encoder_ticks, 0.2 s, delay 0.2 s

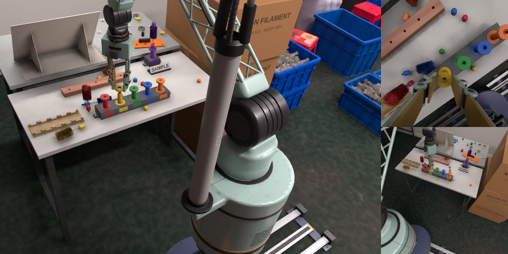R joints -4 47 109 0 23 50, 765 56 902, 0 0 -100, -71 -71 0, 41. Torso joints 220. Base. Camera -435 635 1858, 56 -49 -67, -57 -81 11
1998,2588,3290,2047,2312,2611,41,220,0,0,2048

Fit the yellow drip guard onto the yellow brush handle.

1999,2600,3289,2046,2302,2612,36,220,0,0,2048
